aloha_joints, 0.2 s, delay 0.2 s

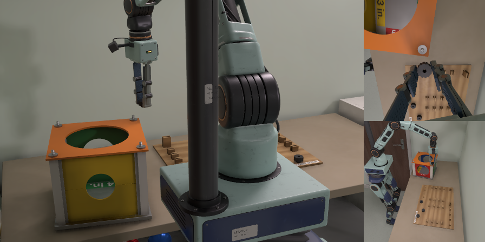R joints 6 34 19 86 -12 61 -88, 576 71 273, 1 0 -100, 97 24 1, 31. Torso joints 438. Base. Camera -793 415 696, 89 -30 -33, -33 -94 -2
[0.097, 0.600, 0.328, 1.506, -0.211, 1.058, -1.536, 0.22, 0.438, 0.000, 0.000, 0.000]

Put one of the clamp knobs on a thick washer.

[0.025, 0.661, 0.456, 1.395, -0.301, 1.144, -1.873, 0.00, 0.438, 0.000, 0.000, 0.000]
